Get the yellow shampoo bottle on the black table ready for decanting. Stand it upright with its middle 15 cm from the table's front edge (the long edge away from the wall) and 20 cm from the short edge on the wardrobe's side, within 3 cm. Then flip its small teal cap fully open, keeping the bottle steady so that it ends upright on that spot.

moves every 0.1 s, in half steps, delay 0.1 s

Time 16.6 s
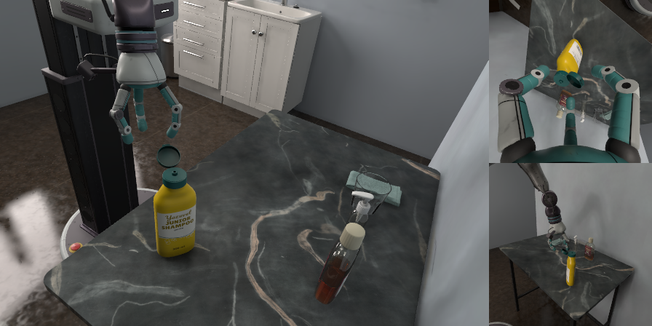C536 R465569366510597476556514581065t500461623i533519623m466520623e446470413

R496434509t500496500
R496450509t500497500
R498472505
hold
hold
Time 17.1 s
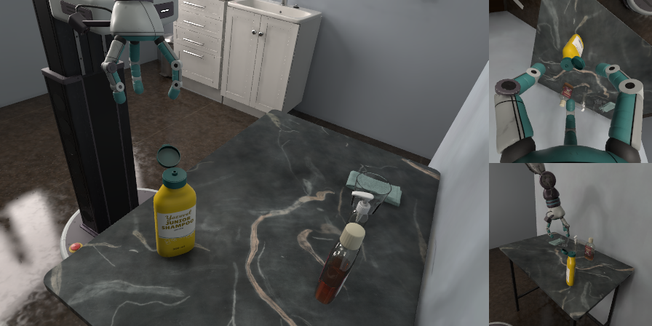C536 R465554368510597476556514581076t500456623i538522623m461522623e443461420

hold
R498500499
hold
hold
hold
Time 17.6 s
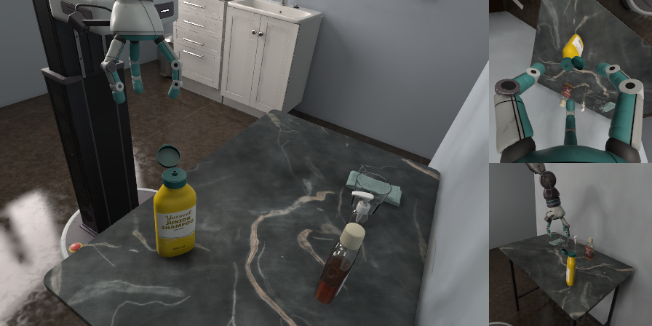C536 R465554368510597476556514581076t500455623i538522623m461522623e443461420

hold
hold
hold
hold
hold
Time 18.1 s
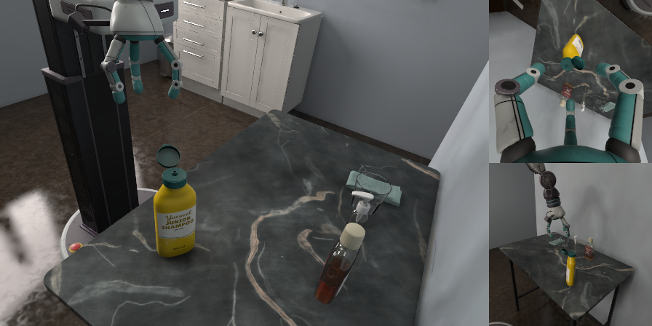C536 R465554368510597476556514581076t500455623i538522623m461522623e443461420

done
